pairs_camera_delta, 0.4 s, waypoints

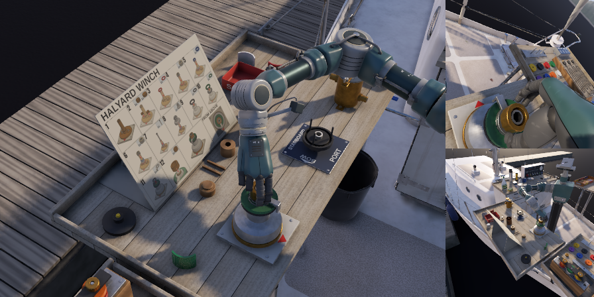R 87 93 1223, 0 71 70, 9 70 -71, 54, tips 15 12 125, 24 81 125, 6 81 126, -10 40 66, -22 39 60. Base. Camera 1094, 1 -71 -71

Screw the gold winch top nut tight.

position x=+2 y=+0 z=+0 rotation rx=+0.1 ry=-30.3 rz=-30.0 grip=+1 thumb thumb_x=+0 thumb_y=+0 thumb_z=+0 index index_x=+0 index_y=+0 index_z=+0 middle middle_x=+0 middle_y=+0 middle_z=+0 ring ring_x=+0 ring_y=+0 ring_z=+0 little little_x=+0 little_y=+0 little_z=-1 | base forward=+1 left=+1 turn_left=+0.0
